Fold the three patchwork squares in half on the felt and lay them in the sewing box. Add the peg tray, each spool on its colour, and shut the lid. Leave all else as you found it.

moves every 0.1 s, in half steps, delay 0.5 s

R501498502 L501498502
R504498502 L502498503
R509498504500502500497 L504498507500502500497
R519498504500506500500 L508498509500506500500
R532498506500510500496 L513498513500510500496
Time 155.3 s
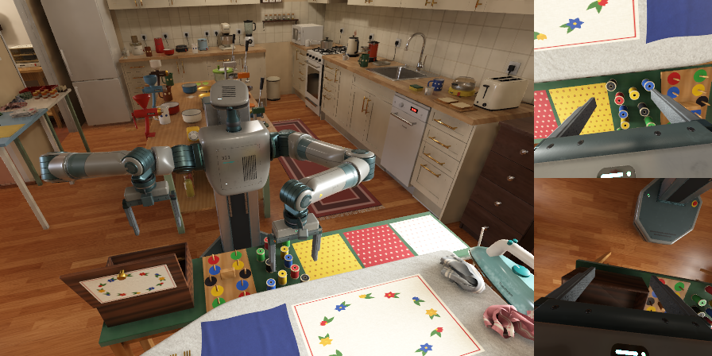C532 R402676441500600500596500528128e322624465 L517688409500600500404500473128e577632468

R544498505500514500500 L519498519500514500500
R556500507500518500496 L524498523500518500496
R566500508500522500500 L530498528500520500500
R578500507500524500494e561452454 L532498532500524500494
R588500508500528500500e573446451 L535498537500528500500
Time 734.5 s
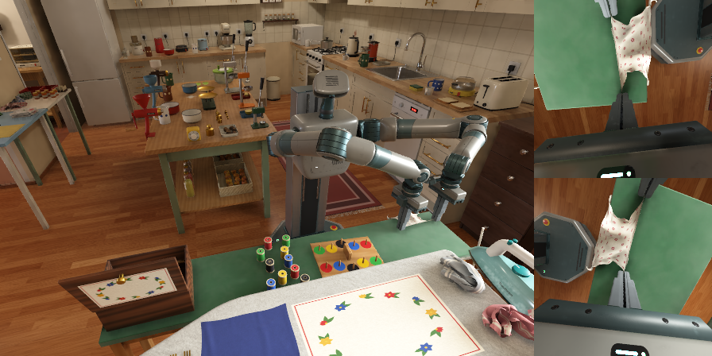C532 R632712473501600500538500408002e553611468 L674712484499600500471500596002e726638552

R490498499500506500500
R491498501500506500500 L501498502
R491498501500506500500
R490498499500506500500
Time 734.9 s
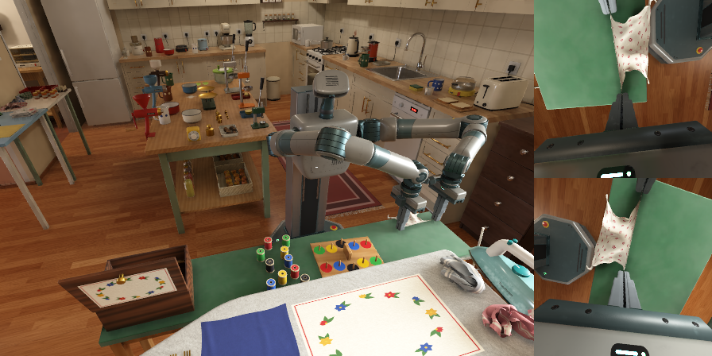C532 R631712472501600500535499406002e552611468 L674712485499600500471500596002e726638552

R492498498500506500500
hold
R496498500
R496498500500502500500
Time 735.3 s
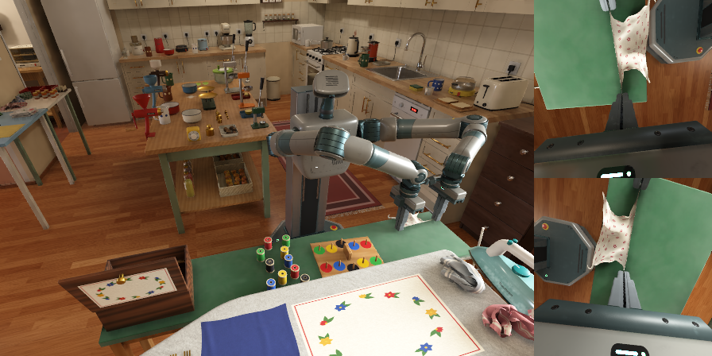C532 R630712472501600500532499405002e551610468 L674712485499600500471500596002e726638552

hold
hold
hold
R497498502
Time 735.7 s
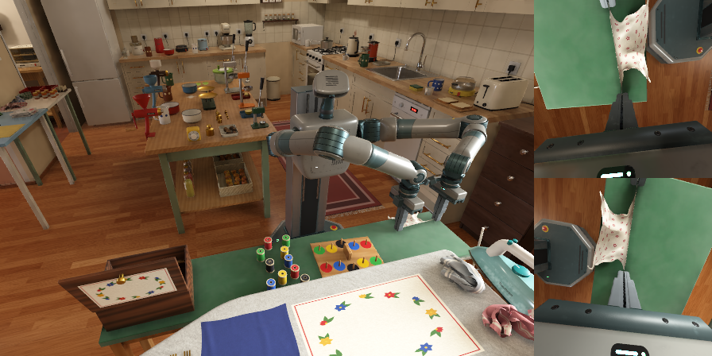C532 R629712472501600500529499404002e550610467 L674712485499600500471500596002e726638552

R497490507 L497490507
R496482512 L496482509
R495466518 L495466518
R492456521 L494454520
R492446521 L494444520
R496440519 L495440518
R499432513 L496432512
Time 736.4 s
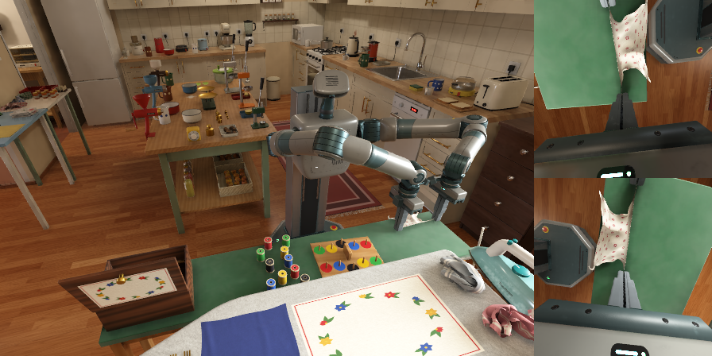C532 R629712472501600500528500404002e550610467 L674712485499600500471500596002e726638552

R499426506e491468515 L499426506e494466502
R500426500e491468515 L501428497
R498436497 L502434492
R501456487 L505454482
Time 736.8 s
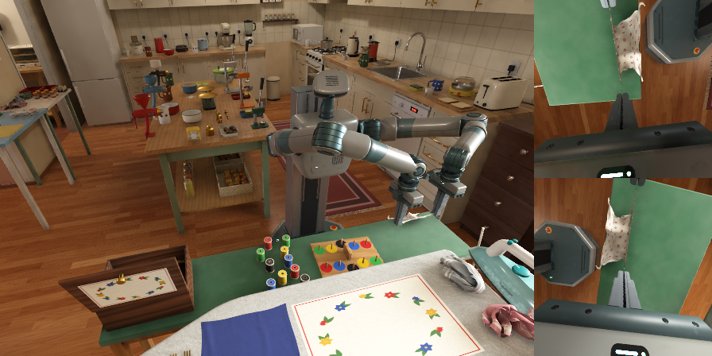C532 R628706475501600500529499404002e548606469 L673706487499600499471500596002e726635555

R504476476 L509474473
R509488461 L510488460
R510496453 L513496454
R510496456 L512496455
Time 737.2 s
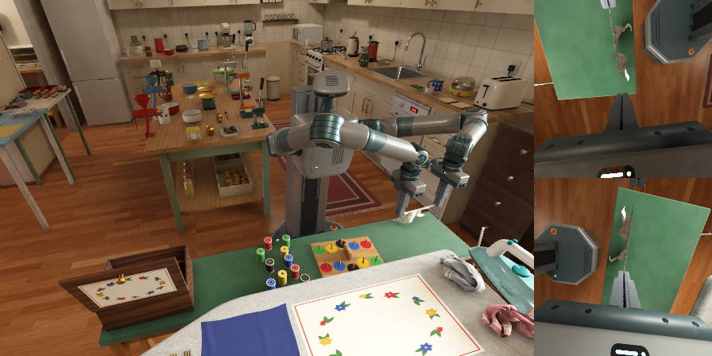C532 R629695476501600500528499404002e546600471 L673695488499600500471500596002e726631556

R508498464 L511500465
R502508485 L504508483
R497520502 L499520503
R493534519 L493532519
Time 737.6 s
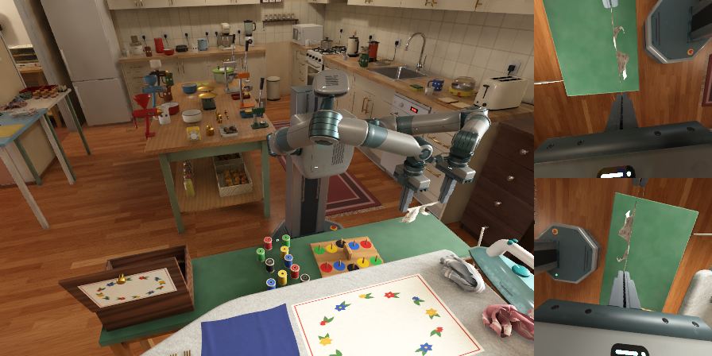C532 R630689472501600500528500404002e546599472 L675689484499600500471500596002e724628553

R490542530 L490542530e509516514
R488544536 L488544536
R485544543e504504500 L486542542
R482540547 L485538547
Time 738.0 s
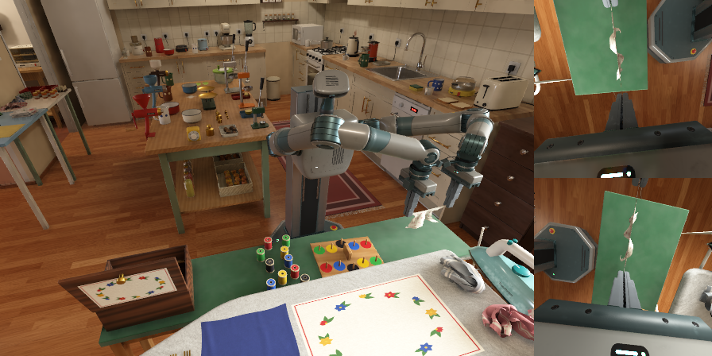C532 R632689466501600500528500404002e547602470 L677689478499600500471500596002e723628549

R482536550 L484536550
R484534550 L484534550
R483532548 L485532547
R484532546 L485532547
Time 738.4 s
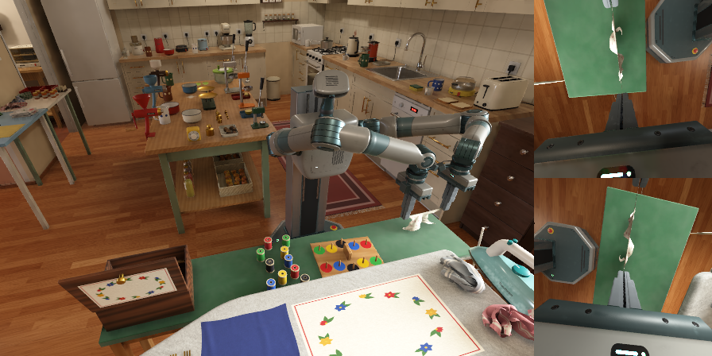C532 R631696470501600500528499404002e548603470 L676696482499600500471500596002e724631552

R485532543 L486530545
R486530542 L486530542
R489530538 L486528537
R490524533 L489522531
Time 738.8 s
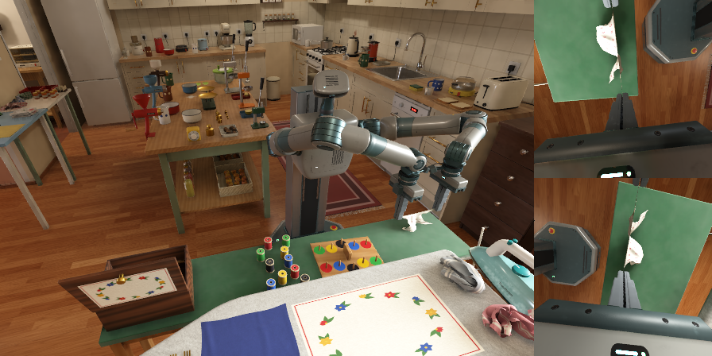C532 R628702477501600500528499404002e548603470 L673702489499600499471500596002e727634556

R492518524 L492516524
hold
hold
L498500504
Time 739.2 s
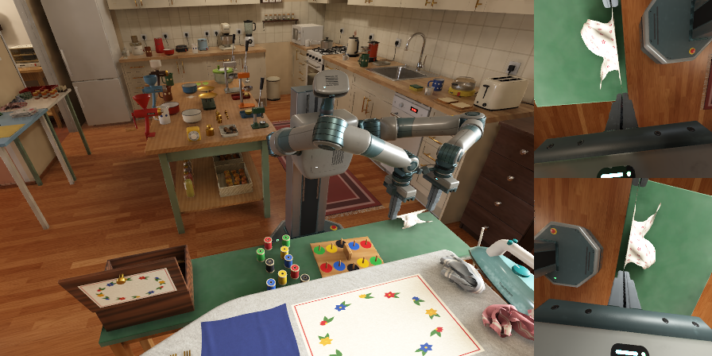C532 R626708484501600500528499404002e549603471 L671708496499600499471500596002e728637560

hold
hold
hold
R498498501 L498498501500500500510
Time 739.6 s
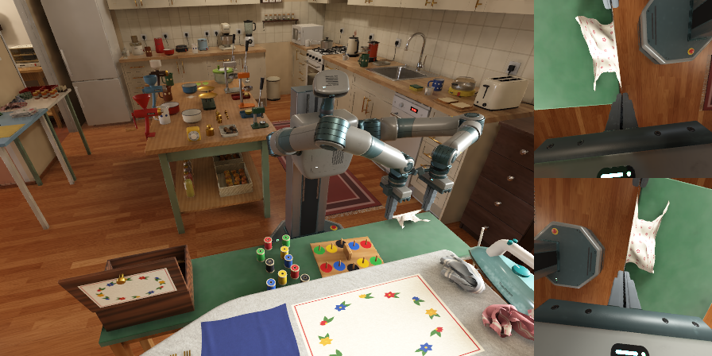C532 R625711489501600500528499404002e551603471 L670711500499600500471500596002e729639562

R499498503 L497498499500500500514
R501498502 L496496500
L496496500500502500506
R501498502496500498500 L498490501
R499498503493500497500 L501482502500500500504
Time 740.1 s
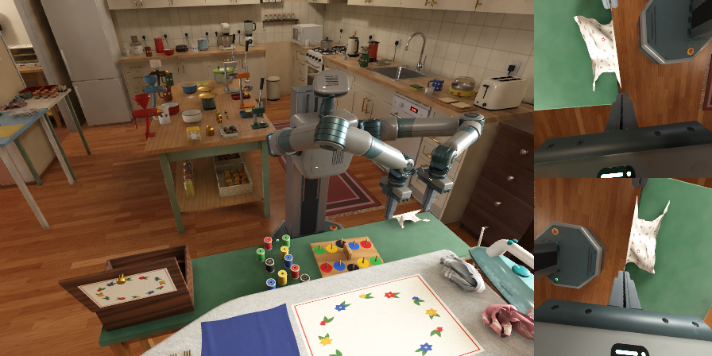C532 R625712489501600500528500404002e551603471 L670711501499600500471500596003e729639562

R499498503489500493500 L505472504
R497498502486500492500e508470523 L505466504e499482506
R497498502482500490500 L503464498
R497496502481500488500 L496464490502498499503
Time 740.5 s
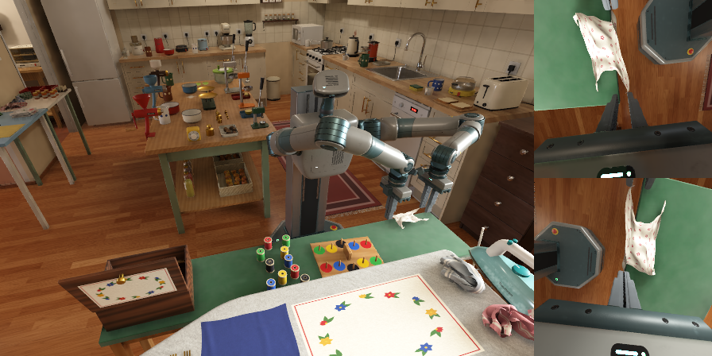C532 R625712489501600500528499404002e551603471 L670711501499600500471500596022e729639562

R499496503477502486500 L492466479502496499500
R498496501476502484500 L486466471504494500500
R498496501473502484500 L481468462506492501500
R497498502473502484500e523468540 L478470457506492501500
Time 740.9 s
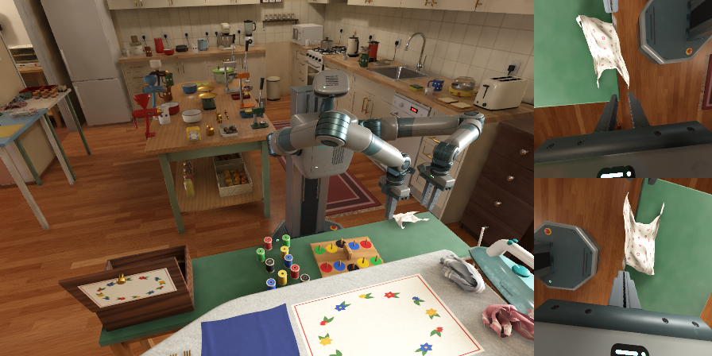C532 R625712489504600493528492404002e552600473 L671707501499600500471500596026e729638563

R497496502472502482500e519484526 L475476457506490501500
R498496504473502484500 L472482456506490501500
R498496501473504484500e520508506 L469490458507488500500
R498496501473504484500e520520494 L463494460508488502500
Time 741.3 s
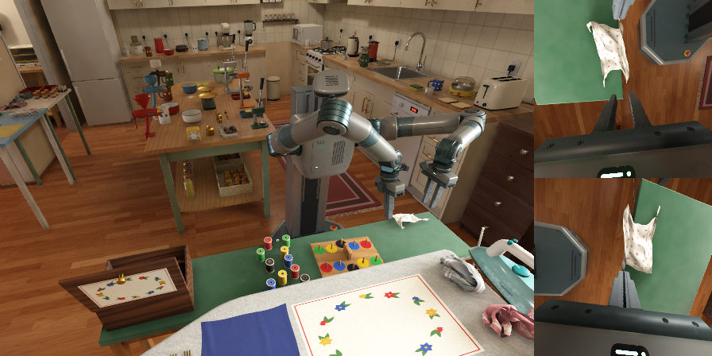C532 R626711489512597481527478406002e554593480 L670702497499600501469498595029e728634560

R498498501473504484500 L457498459510486501500
R498498501473504484500e527534490 L451500456511486502500
R499496503475504483500e526540486 L444500457513484501500
R499496503476504484500 L441502459513484501500
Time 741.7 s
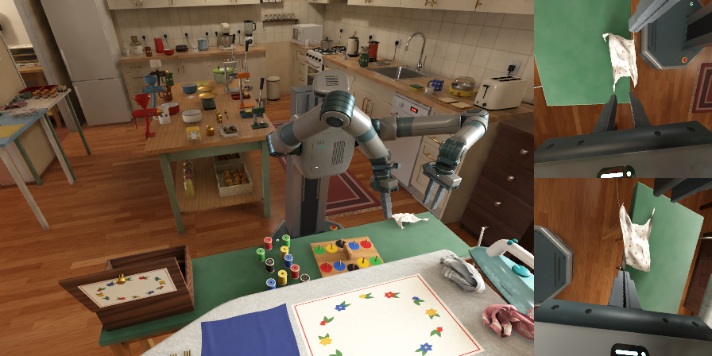C532 R625711489520592466523462411002e557588486 L666698490497600505464495593029e724631551

R501496502480504487500e528534492 L439502463510484501500
R498498501485504491500e522532491 L437504469507484500500
R498498501490502495500e511532484 L436506474504486500500
R497498502493502497500e504530481 L433510476502486499500
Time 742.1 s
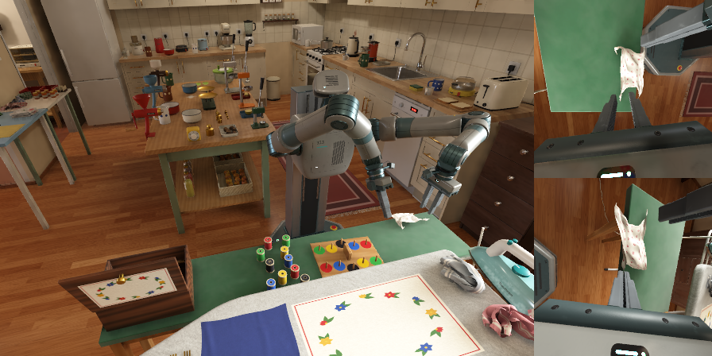C532 R625711489527584452517447417002e561591486 L659698483496599511457489589029e719629540

L429514478501488497500
R498498501497500499500 L431518480501488497500e457498451
R498498501497500499500 L440516484499490498500e462500458
L455514488500492500500e471500469
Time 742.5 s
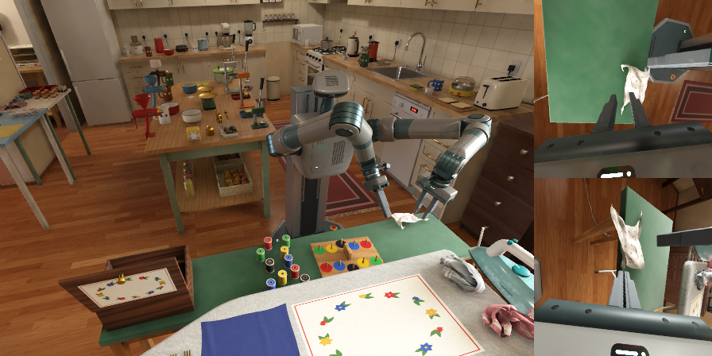C532 R626711489532576443511438423002e565597484 L650699477494598516449483584029e712628529

L472506494e484502482
hold
L493500500
hold
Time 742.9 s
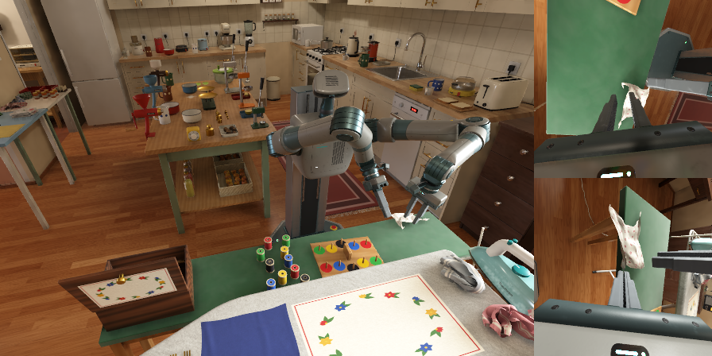C532 R625711489532574441510436424002e566600482 L639702473494598517443483580029e705627520

hold
hold
L498498501499498498500
R498498501499500498500 L498498501499494498500
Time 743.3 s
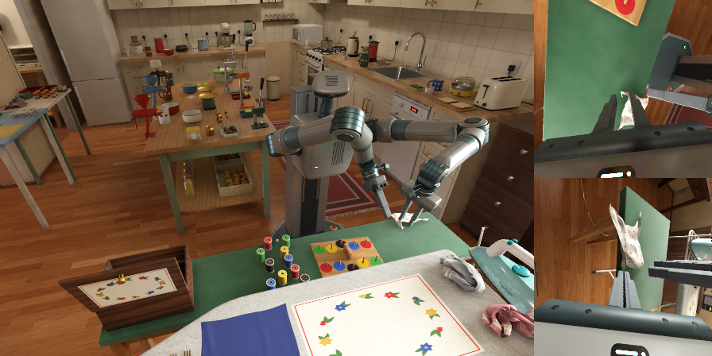C532 R625711489532574441510435424002e566600482 L635703472494598517441483579029e701627517

Re498514489 L498498501501488497500
R498500501496500498500e498522482 L498498501500480496500
Re496528479 L498498501500474496500
R498500501496502498500e498530478 L498498501498468494500
R498498501496502498500 L499498503498462494500
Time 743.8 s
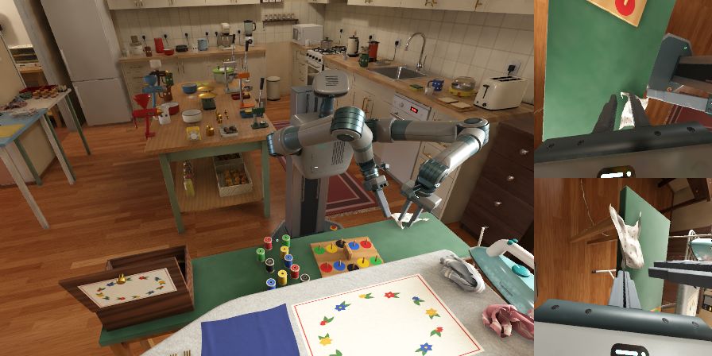C532 R625711489532574441510435424002e566600482 L634703472494598517441483579029e701627516

R498496501497502495500 L498498501500458493500
R498498501497500495500 L500498500500456493500
R498498501497500495500 L500498500499454491500
R497498502496500498500 L500498500499452491500
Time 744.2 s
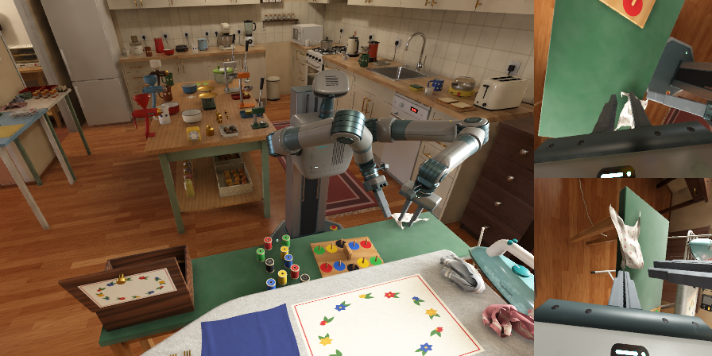C532 R626711489533573440510434425002e566603481 L634703471494599516433484573029e701626517

R498498501496502498500 L498498501497450492500
R499498503496502498500 L498498501497450492500e498484504
L498498501497452492500
R498498501496500498500 L498498501498454494500
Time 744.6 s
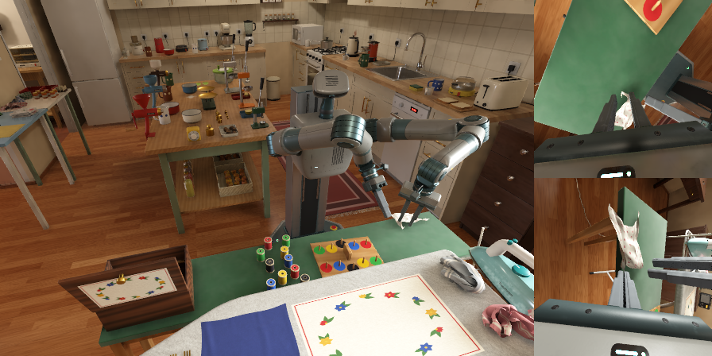C532 R626711489534571439507433426002e567605479 L635703471494599515418487556029e701624517

L498500501498456494500
R496498500499500498500 L498502501497456495500
L498508501496456493500e498488504
L497514502494456494500e498488504
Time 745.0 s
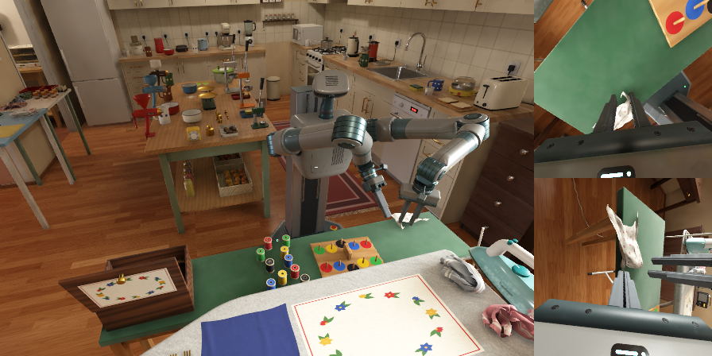C532 R626711489534570437506432427002e568606480 L635704471495599512405492531029e701622518

R498498501 L497520502491456494500
L498524504492462495500
L498524504493472497500
L498526504496484498500
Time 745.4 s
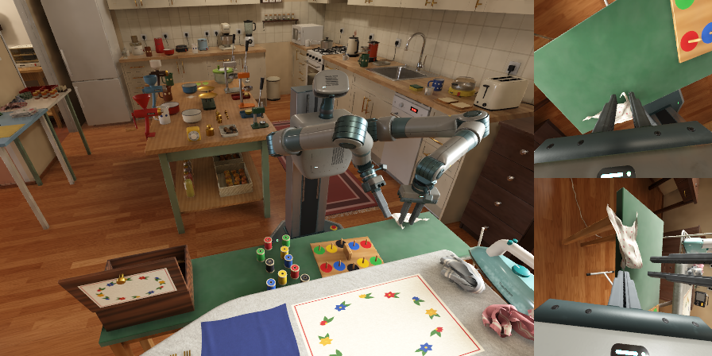C532 R626711489535569436506431428002e569606480 L635704471496599510400495506029e701620519

L497526502
L498524501
L498518501
L498510501
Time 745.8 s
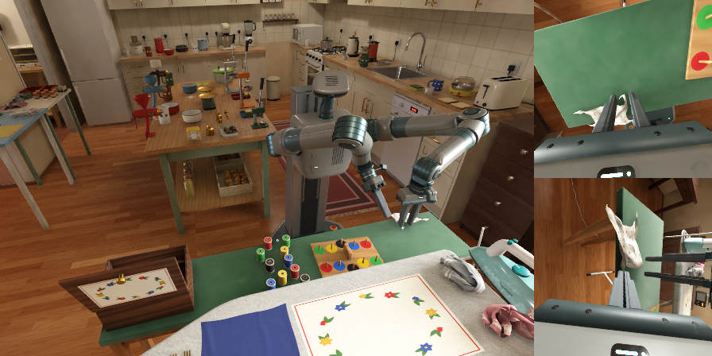C532 R626711489535569436505431428002e568606480 L635707471497600505402498482029e700618520

hold
hold
L498498501500500500497
hold
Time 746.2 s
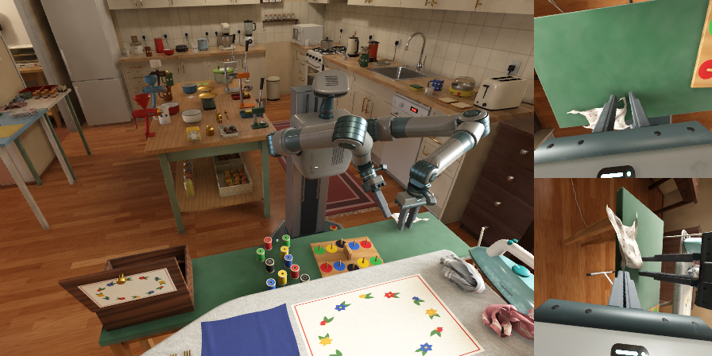C532 R626711489535569436505431428002e568606480 L635711472498600503403499475029e700620519

L498498501500498500494
hold
L498498501500500500493
hold
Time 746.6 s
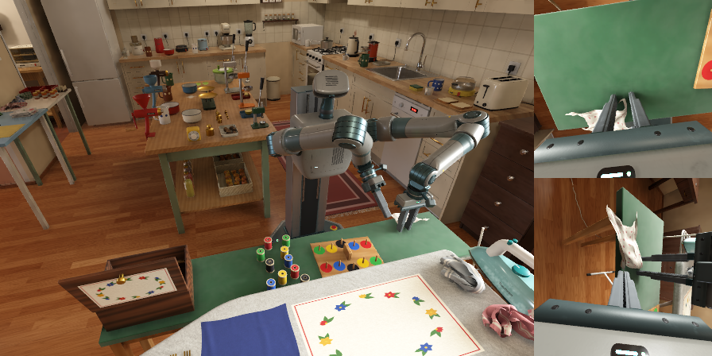C532 R626711489535569436505431428002e568606480 L635713472498600503403499475029e701621519

hold
hold
L497498502499500498495
hold
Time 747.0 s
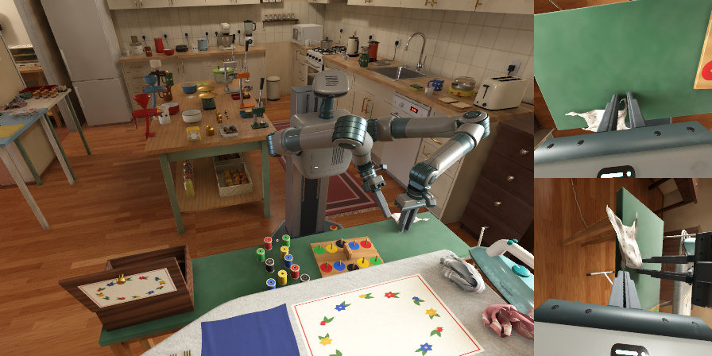C532 R626711489535569436505431428002e568606480 L635713472498600503403499474020e701621519

hold
L498498501
hold
L498498501500500500495
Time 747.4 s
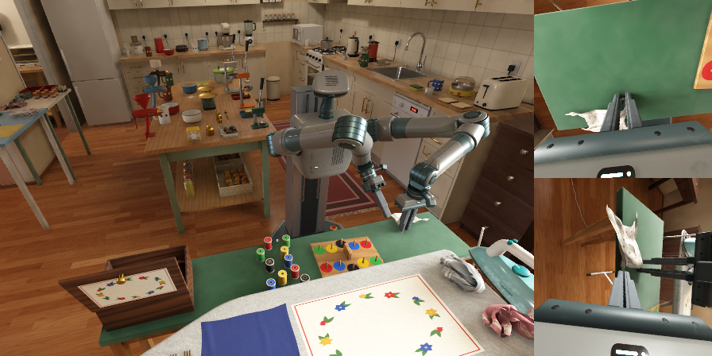C532 R626711489535569436505431428002e568606480 L635713472498600504403499475005e701621519

L498498501
hold
hold
hold
hold
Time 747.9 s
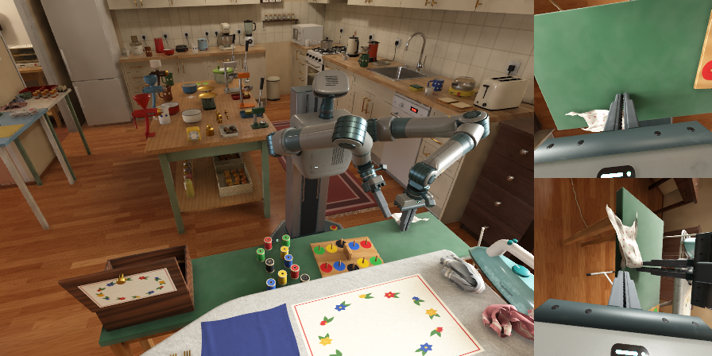C532 R626711489535569436505431428002e568606480 L635713472498600503403499475005e700621518

hold
L498496501
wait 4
R498496501498498501500 L498496501
R499494503498496504500 L498494501
R499490503495492508500 L498488501
R502488503495486510500 L499484503
R505484504492482514500e492492498 L499480503501500502500
R505482504490478518500e486502490 L499476503503500501500
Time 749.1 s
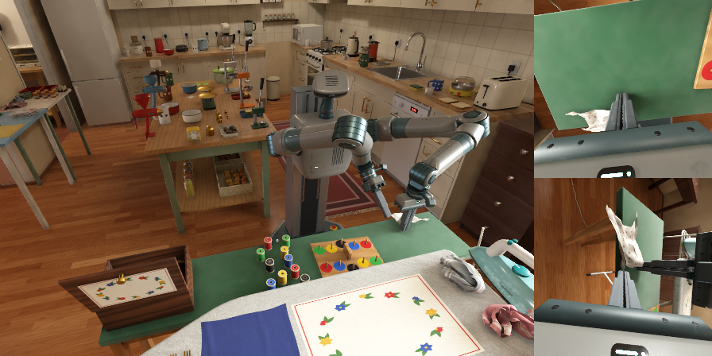C532 R626711489535569436505431428002e568606480 L635713472498600503403499475002e700620519

R506478506490474521500e487496494 L498474501
R508478505488472522500 L497472502
R508476505487470525500 L497470502
R509476506486468526500 L498468504503500501500
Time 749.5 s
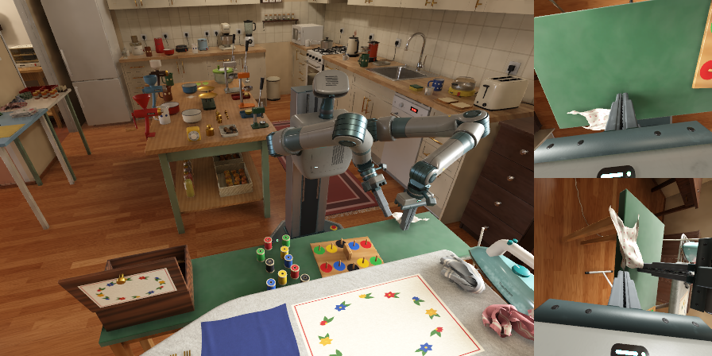C532 R626709489535569437512429430002e568605481 L635711472498600503403499475002e701620519

R509474506487468527500 L499468503
R511476507487468527500 L500470500503500501500
R510476505486468526500 L498472501503500501500
R511478507487468525500 L498474501
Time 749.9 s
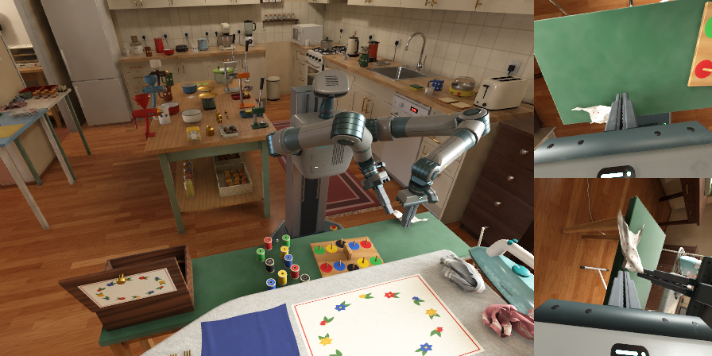C532 R627706490536569438530428437002e567603480 L635707472498600504403499475002e701618520

R511480507489470524500e494468525 L501478502503500501500
R513480506488470522500e497468525 L504478502e499490506
R516482506488470522500 L508480505503500501500
R518482505488470522500 L511478507503500501500
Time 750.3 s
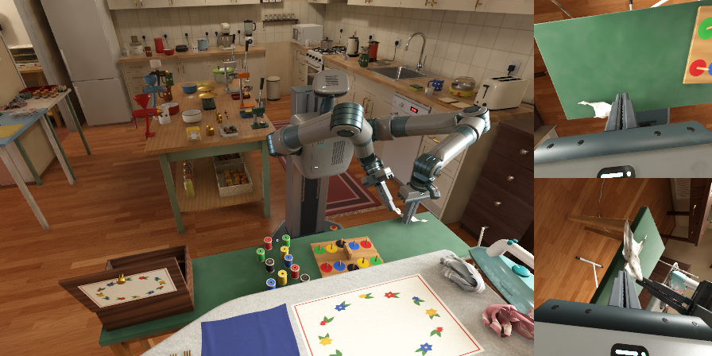C532 R629703490536570439551430450002e566597484 L635702472497600506403499475002e701616521

R520482506487470525500 L517478508
R521482508487468525500 L520478509506500501500
R524482508487468525500 L523480509
R523482507488466522500 L525482510506500501500
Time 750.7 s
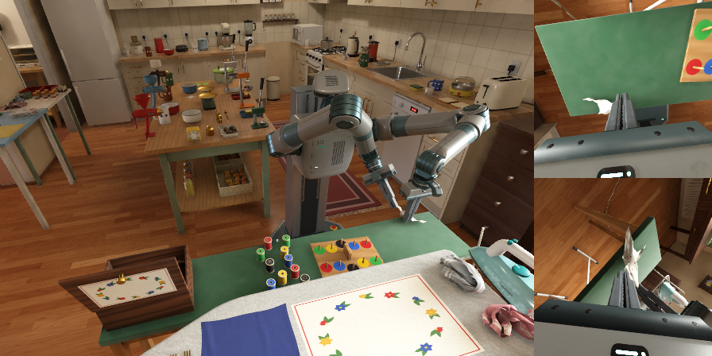C532 R632700491537571440568435466002e565591489 L636699472497600507403499475002e700615521

R526482507488466522500 L528482511
R528484506486466523500e500494507 L531482511506500501500
R528486506486466523500e500506496 L531484511
R529490508486466523500e503508493 L531486511506500501500
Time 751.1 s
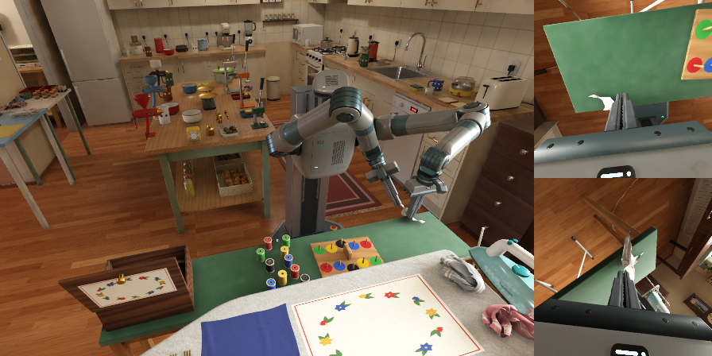C532 R635697492538572441581443483002e566587493 L639696473496599509403499475002e702614524

R526492507486466523500e504506500 L529490512
R527492509486464523500e506510494 L528492511504500500500
R527494509484464524500e506518484 L531496511504500500500
R528498511484464524500e509520485 L530500510506500501500
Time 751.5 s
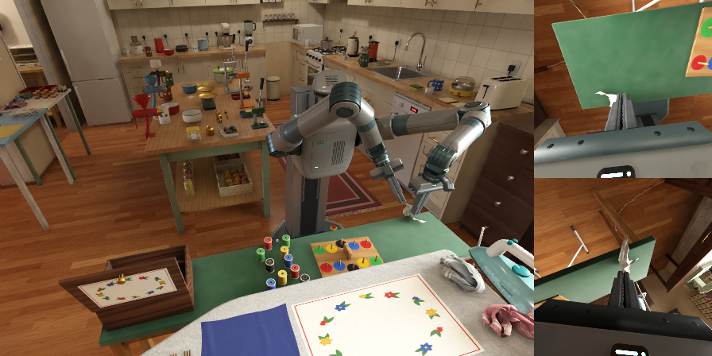C532 R640695493539572444589454503002e566584496 L644693474495599512403498474002e704614527

R529502508484462524500e511526484 L531504511506500501500
R530504510483462522500e512530481 L531506511506500501500
R531506508483460522500e514526489 L529506512506500501500
R533508510483460522500e518518498 L529508512
